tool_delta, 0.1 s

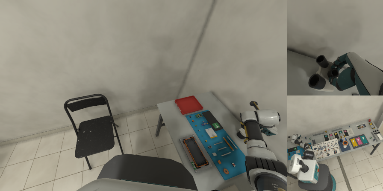R 714 658 269, 0 100 0, 100 0 -3, 20, tips 15 30 124, 24 65 125, 5 65 125, -9 40 58, -21 40 53. Base. Camera 783, 0 76 65, 100 0 0

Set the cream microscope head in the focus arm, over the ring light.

R500500468500500500485t504533486i497483495m500485493r499501498l500501498 B500500500
